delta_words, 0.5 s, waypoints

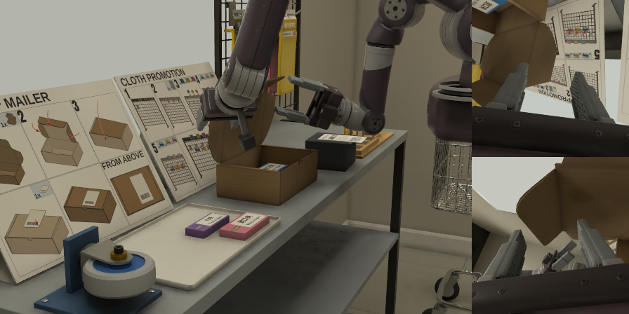R 120 205 1479, -92 -30 -26, -35 92 18, 70. L -37 227 1264, -24 49 84, -96 0 -27, 58. Base. Camera 415, 0 23 97, 100 0 0

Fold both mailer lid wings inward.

R right 40 away 50 tipnear 27 cw 2 tipright 24 close 12 L right 1 tipaway 0 B500500500
